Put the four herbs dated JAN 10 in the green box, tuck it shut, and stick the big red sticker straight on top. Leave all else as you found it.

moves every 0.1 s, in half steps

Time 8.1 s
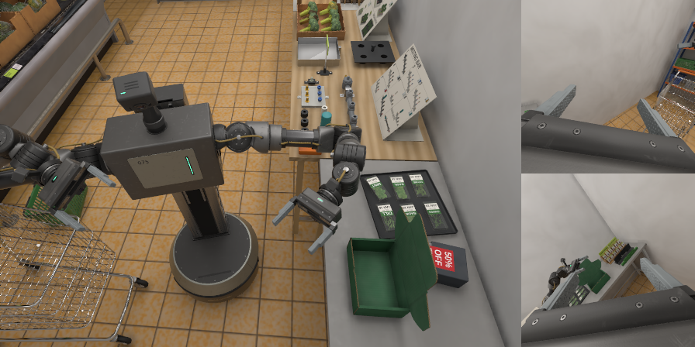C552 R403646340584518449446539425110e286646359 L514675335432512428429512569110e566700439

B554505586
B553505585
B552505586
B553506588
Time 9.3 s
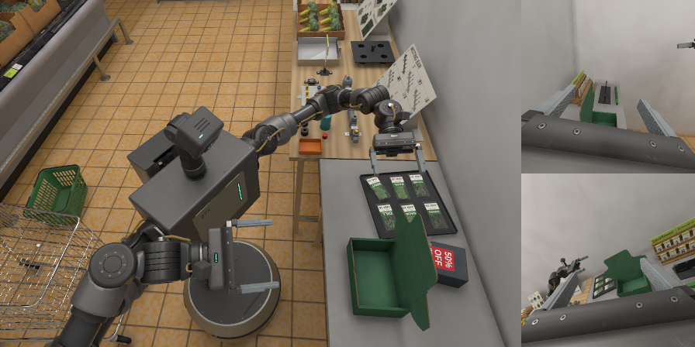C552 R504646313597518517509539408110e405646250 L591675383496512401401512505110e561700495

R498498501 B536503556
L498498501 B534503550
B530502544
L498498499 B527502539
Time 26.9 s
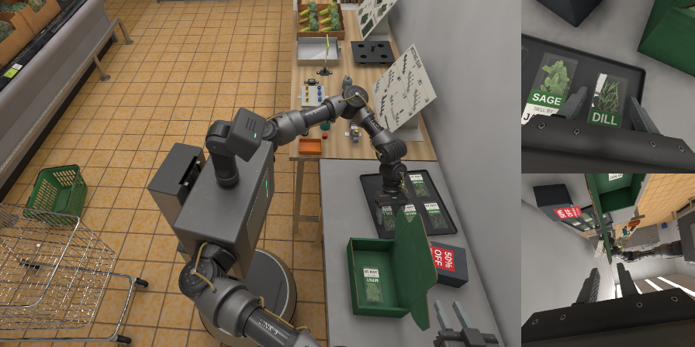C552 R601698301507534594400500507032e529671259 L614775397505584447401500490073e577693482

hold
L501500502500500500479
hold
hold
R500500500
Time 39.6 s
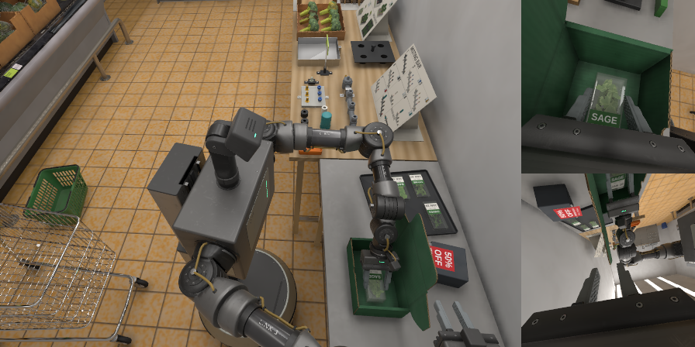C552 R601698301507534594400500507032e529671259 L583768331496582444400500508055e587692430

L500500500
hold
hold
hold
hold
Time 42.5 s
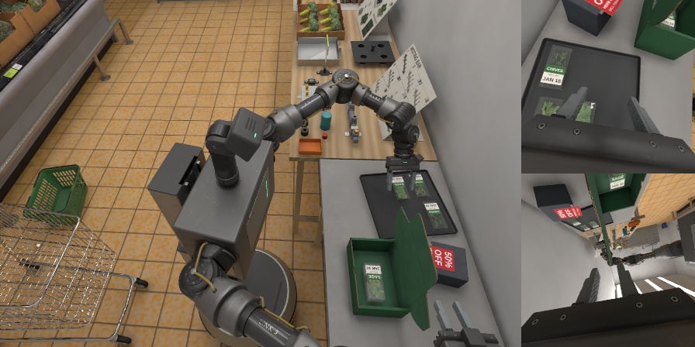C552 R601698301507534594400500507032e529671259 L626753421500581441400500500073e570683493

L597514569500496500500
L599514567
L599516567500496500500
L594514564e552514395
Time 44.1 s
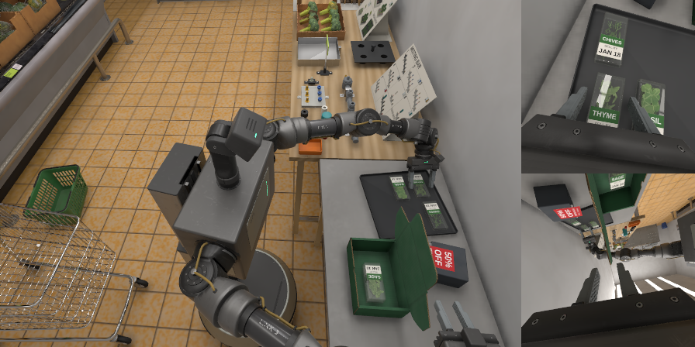C552 R601698301507534594400500507032e529671259 L655773435502581441400500497073e585700460

L500520492
hold
L500500500
hold
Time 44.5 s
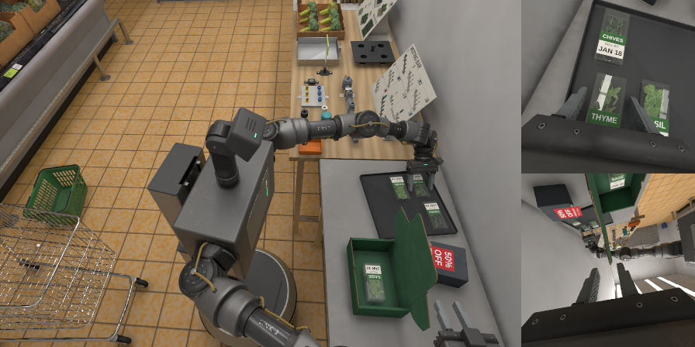C552 R601698301507534594400500507032e529671259 L655775434502581441400500497073e585702460

L500498500500500500479
hold
hold
hold
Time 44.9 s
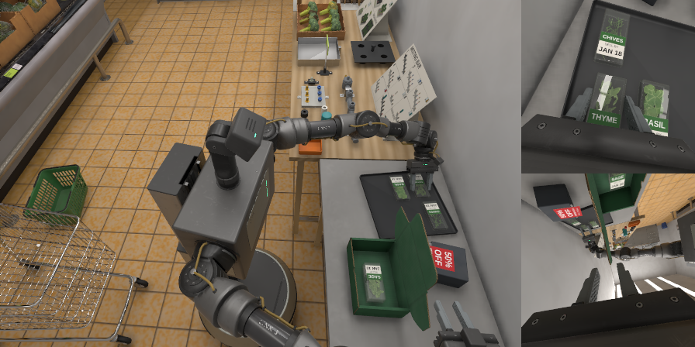C552 R601698301507534594400500507032e529671259 L655775434502581441400500497056e585702459

hold
hold
L498482501500500500496
L498448499
L485426492
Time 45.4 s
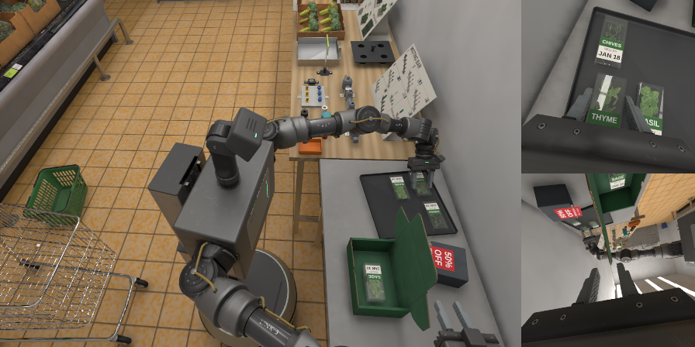C552 R601698301507534594400500507032e529671259 L655769434502581441400500496055e585698461

L461428477
L434450464501502502500
L415464453499504502500
L407474446498504501500e458484590
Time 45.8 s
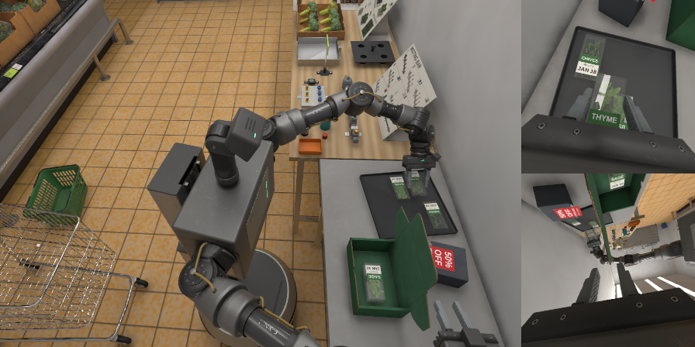C552 R601698301507534594400500507032e529671259 L642760426501581441400500497055e579685477

L402476444500504500500e460492581
L402476444500504500500
L399476440
L399478442499504502500
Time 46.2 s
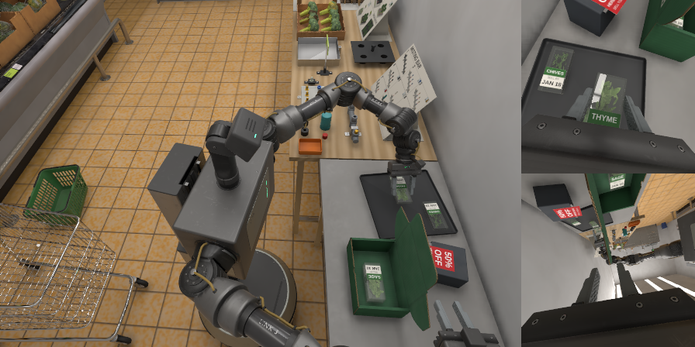C552 R601698301507534594400500507032e529671260 L623755415501581442400501499055e572684490

L401478442
L401478442
L403480441500502500500
L405480439500504500500
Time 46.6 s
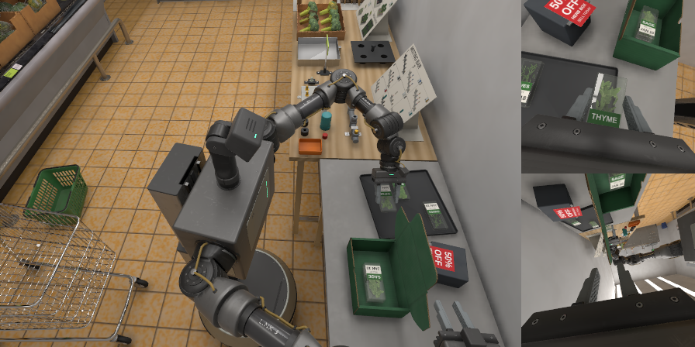C552 R601698301507534594400500507032e529671260 L604751404500581442400501501055e569684495

L412482435
L424484427499504502500
L437488420e529490455
L451490410e538488434
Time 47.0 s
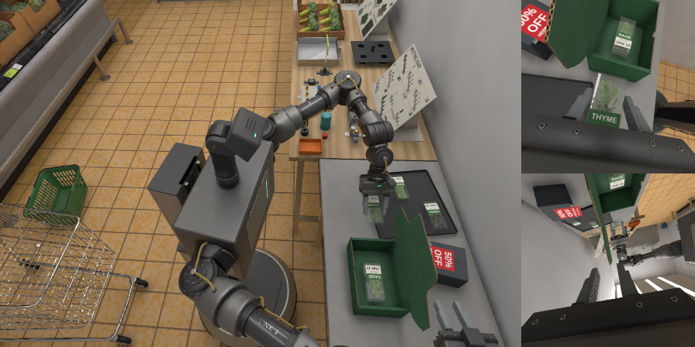C552 R601698301507534594400500507032e529671260 L590748389498581441400500503055e572683490

L464494404500502500500e542486425
L472498396500504500500
L483498391
L490500387
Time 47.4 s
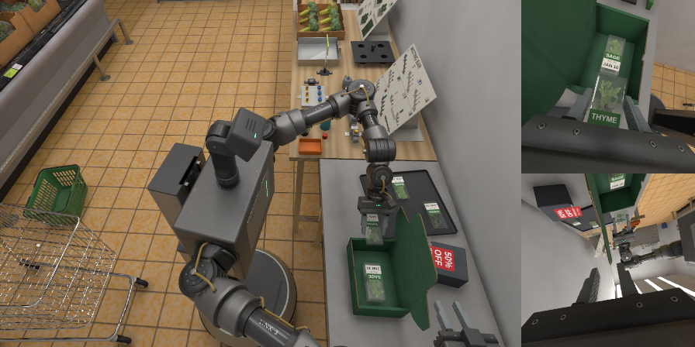C552 R601698301507534594400500507032e529671259 L586748368497581442400500505055e580681473

L494500386499502498500
L492500386
L492500384498502501500e519498385
L492500384498502501500e512494389
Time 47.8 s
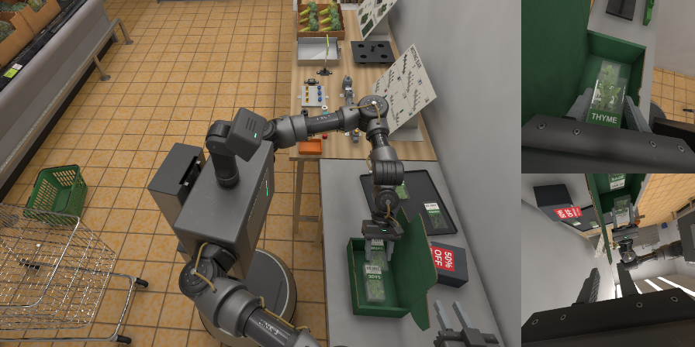C552 R601698301507534594400500507032e529671259 L584748346496581441400499506055e586681450

L492500386
L494500410499502498500
L498498453
L499498488
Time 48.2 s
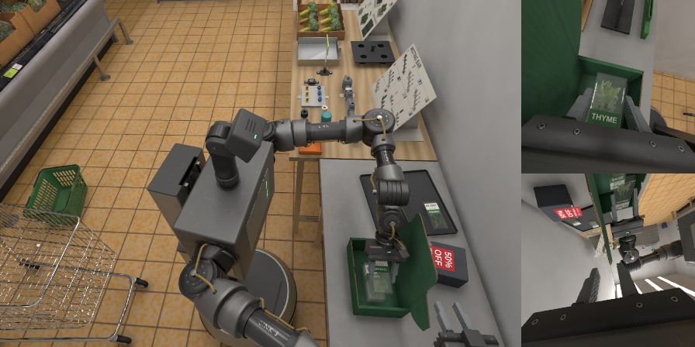C552 R601698300507534594400500507032e529671260 L583748331496581442400500507055e587680433

hold
hold
hold
hold
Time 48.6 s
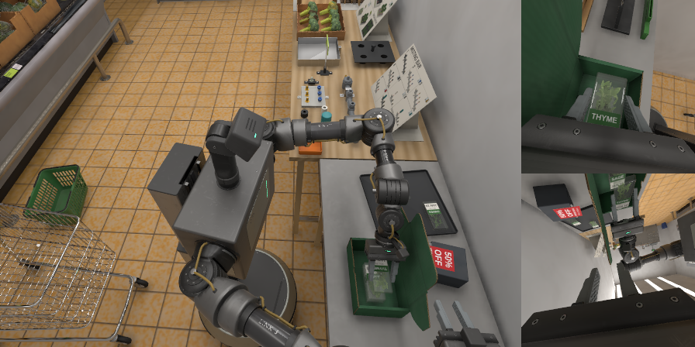C552 R601698301507534594400500507032e529671260 L583748331496581441400500507055e587680433

L502542499
L502582501
L501590502
L501560502
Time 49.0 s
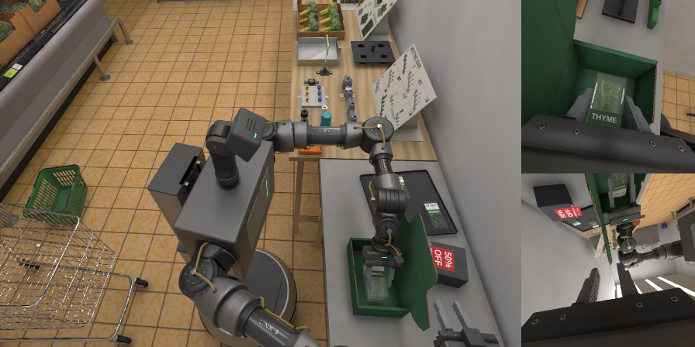C552 R601698301507534594400500507032e529671259 L584761331495581441400500507055e587689432

L498530501
L498510501500500500515
hold
hold
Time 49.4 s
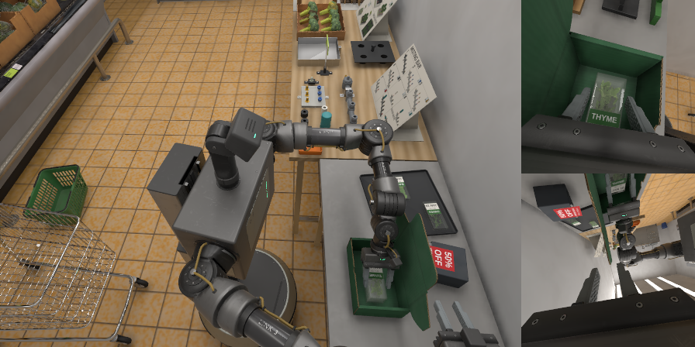C552 R601698301507534594400500507032e529671260 L583764331495581441400500507069e587691432

hold
L501496502
L500470500
L500440500
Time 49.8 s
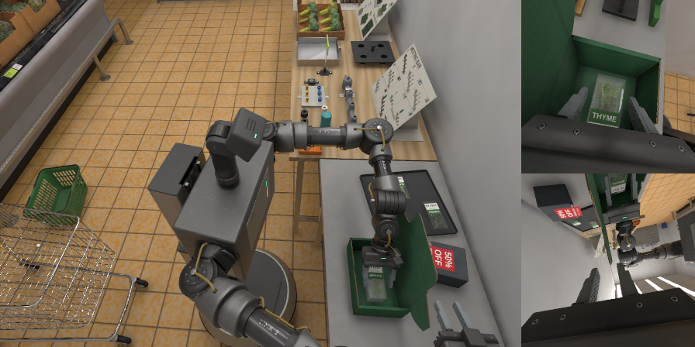C552 R601698301507534594400500507032e529671260 L584760331495581441400500507070e587690432

L500422500
L498424501
L498452501
L500478500
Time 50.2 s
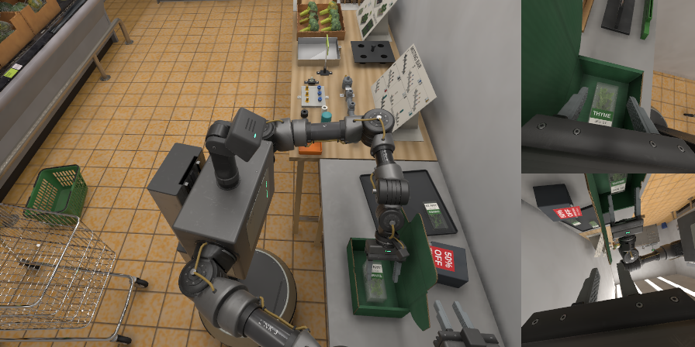C552 R601698301507534594400500507032e529671260 L583748331496581441400500507070e587681433

hold
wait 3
L498500501
hold
hold
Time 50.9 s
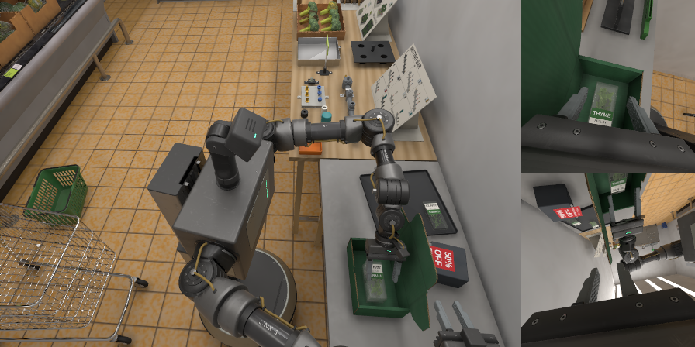C552 R601698301507534594400500507032e529671260 L583748331495581441400500507070e587681433

hold
R503514532 L500482539504500499495
R505528565e504544491 L502466578506500498490e497458565
R504536586e501562481 L505454602508500498500e492450585
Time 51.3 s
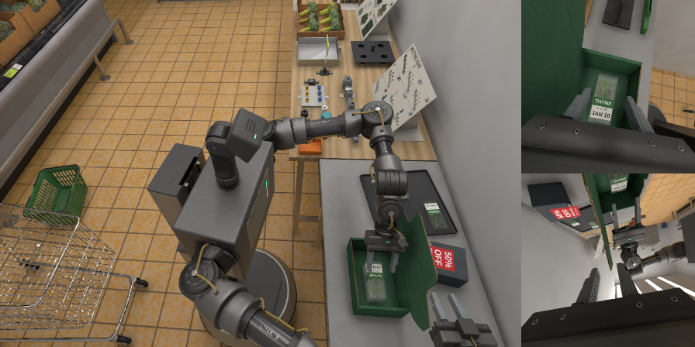C552 R602702308507534594400500507032e530674259 L584744340496582443400501507060e586678439

R505530581e499560482 L503456605508500498495
R503524565500502500500e502554493 L500454601508500498500
R504518546502502499468e504542501 L502454599508500500494
R503510526 L504452598510500499500
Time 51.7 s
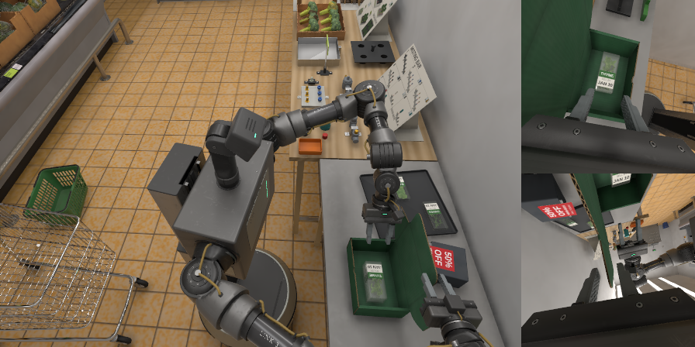C552 R602706320507534594400500508032e531685257 L584735360497585447400501507049e583670456

R501504512 L504450598514500498494
R499498502500500500500 L505444596515500496500
R496500499499500498500 L506438590520500497493
R484502500498500484500 L512436584522500496500
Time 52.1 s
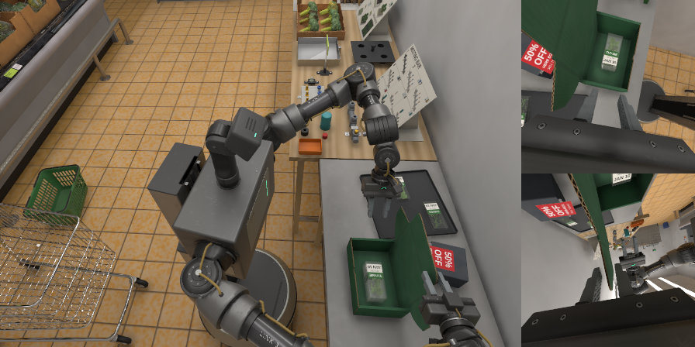C552 R602706321508534594400501508017e531686257 L585725379500590457400503507036e577661469

R469504502498500469500 L521440571524500496500
R458502499497500459500 L541454551524500496500e479446491
R456504499497500457500 L562468531520500497500e490456470
R459506501497500457500 L588486511518500497500e503470449
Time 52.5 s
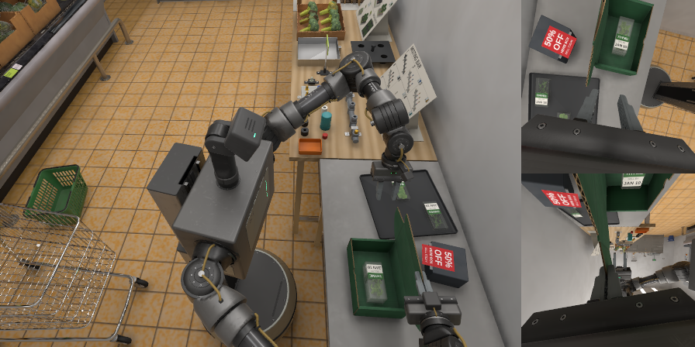C552 R594707322517533593404527508002e521697247 L594716388502595469400504508036e573651469

R463510502497500457500 L595498499514500496497e512484439
R468510503497498457500 L569504496e510492454
R471510501496498455500
R474512503496498455500
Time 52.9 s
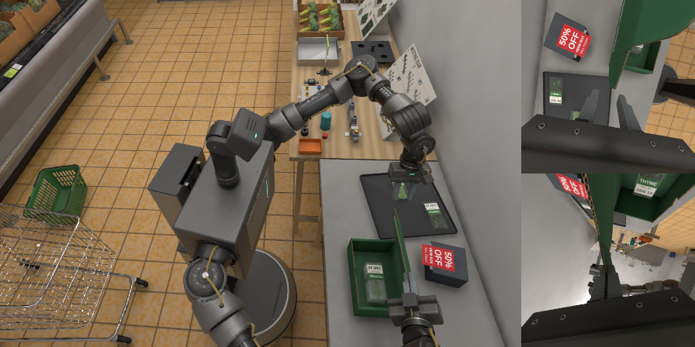C552 R588709322526529592416553507002e512705239 L605717387503596474400505508033e574649461

R476512504496500455500
R478512502497500457500
R480514501497500457500
R480516501496500455500
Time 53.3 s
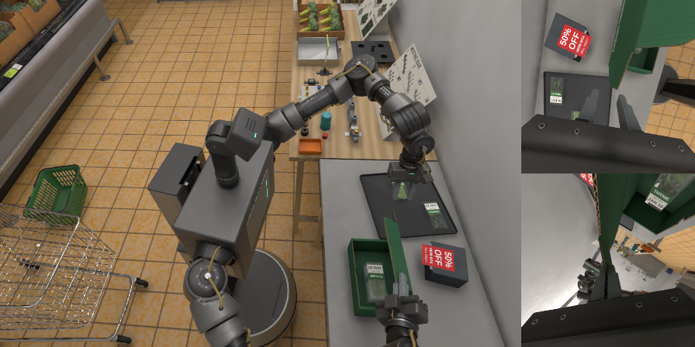C552 R584712322533523592434575505002e504712235 L605717387503596474400505508033e574649461

R480516501496500455500 L500500500
R482518503496500455500
R486518502497500457500
R490518501497500457500
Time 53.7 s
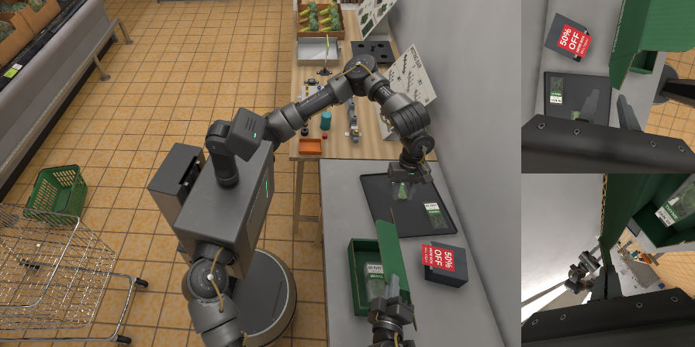C552 R581715323538514591458591503002e497718233 L605717387503596474400506508033e574649461

R492518500497500457500
R492518500496500455500
R492518500497498457500
R494518500497498457500
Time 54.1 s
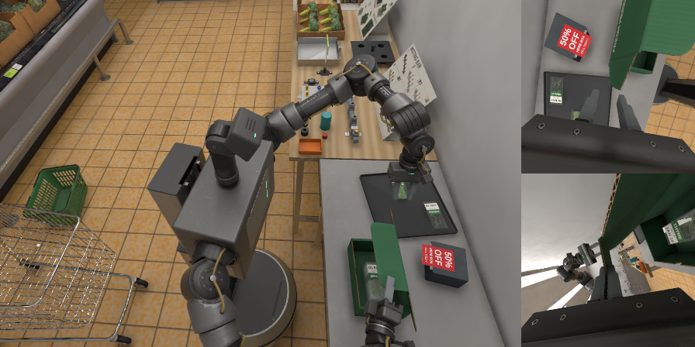C552 R579718323541505591486599501002e492724233 L605717388503596474400506508033e574649461

R496520501497500457500
R498520501497500457500
R498520501497500457500e489520505
R500520500497500457500
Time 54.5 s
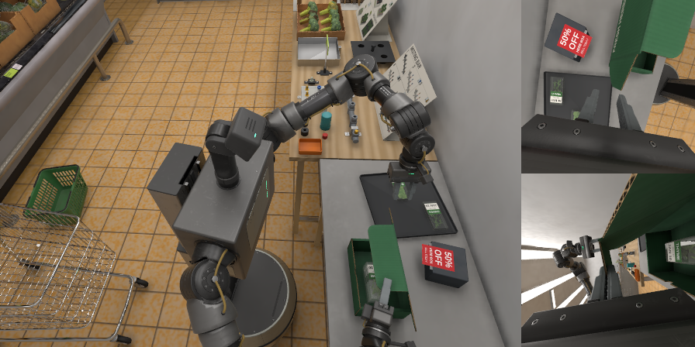C552 R579722323541495591515599499002e490729234 L605717387503596474400506508033e574649461

R500520500497500457500
R502518499497500457500
R502516499497500459523
R506500500497500474500
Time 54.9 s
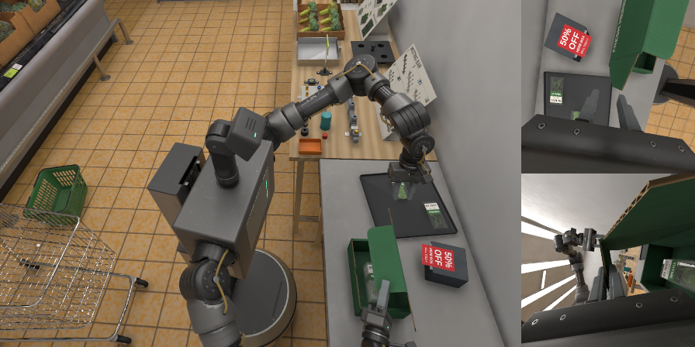C552 R579725323538485591542591497014e490733236 L605717387503596474400506508033e574649461

R508482500499500490540
R516458500499500498529
R525446500500500500526
R534438497
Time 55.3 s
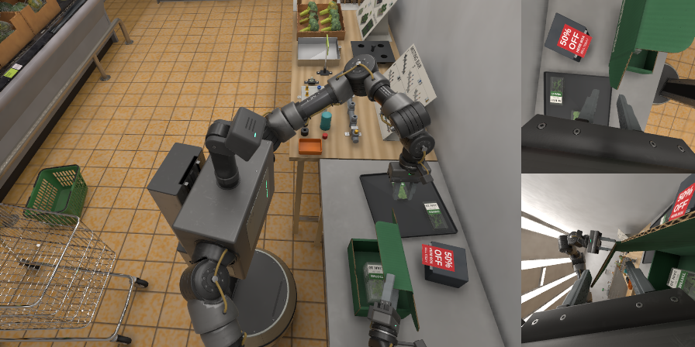C552 R583717323537485592544590497062e493731236 L605717387503596474400506508033e574649461

R537444492498500499500
R522460473488494493500
R504480453476488488500
R494492438469484486500
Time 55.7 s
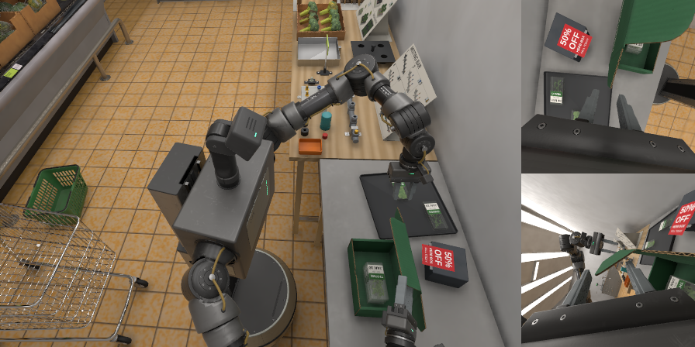C552 R586711317532493594549587490062e498723235 L605717388503596474400506508033e574649461

R492494440467482484496
R496498454465482485500
R500502471465482485494
R504504482467482484500
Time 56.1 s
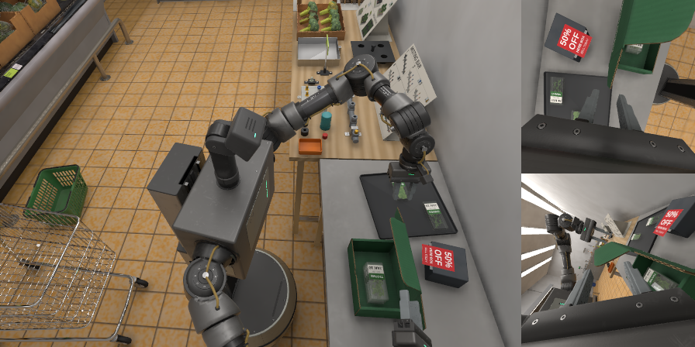C552 R586711308521512597560577478056e501707233 L605717387503596474400506508033e574649461

R505506488467480484500
R508508490467482484500
R508506490465482485496
R508506492465482485500
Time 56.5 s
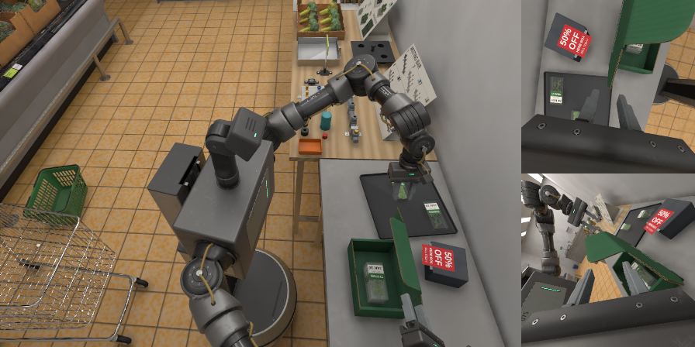C552 R587712306511531594571564471052e508691236 L605717387503596474400506508033e574649461

R508506490464482483500
R508508490467482484500
R507508488467482484495
R509506487467482484500
